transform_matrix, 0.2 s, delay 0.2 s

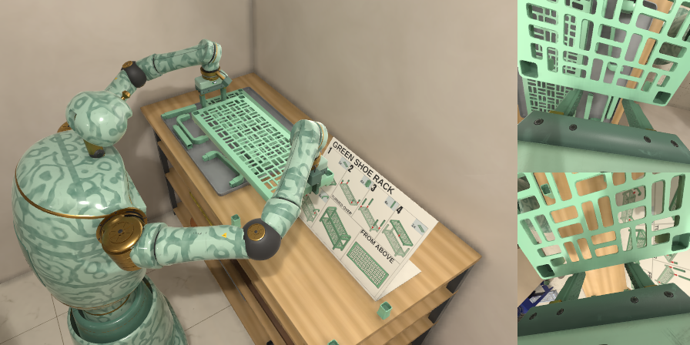R 591 -296 1019, 0 -2 -100, 100 0 0, 70. L 591 256 1022, 1 2 -100, -100 -1 -1, 70. Base. Camera 73 -882 1825, 39 62 -68, 84 -54 -1
right matrix: -0.001 1.000 0.003 0.591 1.000 0.002 -0.021 -0.296 -0.021 0.003 -1.000 1.019; gripper: 0.070
left matrix: 0.005 -1.000 0.008 0.591 -1.000 -0.005 0.016 0.256 -0.016 -0.008 -1.000 1.022; gripper: 0.070
base: 0.000 0.000 0.000

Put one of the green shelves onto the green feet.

right matrix: -0.002 1.000 -0.001 0.590 1.000 0.002 0.004 -0.283 0.004 -0.001 -1.000 1.020
left matrix: 0.015 -1.000 0.007 0.589 -1.000 -0.015 -0.009 0.242 0.009 -0.006 -1.000 1.023
base: 0.000 -0.013 0.000
